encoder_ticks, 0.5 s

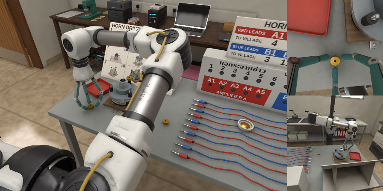R joints 128 12 -104 91 -69 82 28, 524 95 843, 0 0 -100, -69 -73 0, 34, tips 0 -23 199, 21 12 199, -20 12 199. Torso joints 156. Base. Camera 0 -333 1385, 75 25 -61, 32 -95 0
3502,2187,869,3080,1268,2977,2365,34,0,-23,199,21,12,199,-20,12,199,156,0,0,2048

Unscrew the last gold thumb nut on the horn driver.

3611,2206,872,2985,1375,3066,2609,34,0,-23,199,20,12,199,-19,11,199,157,0,0,2048
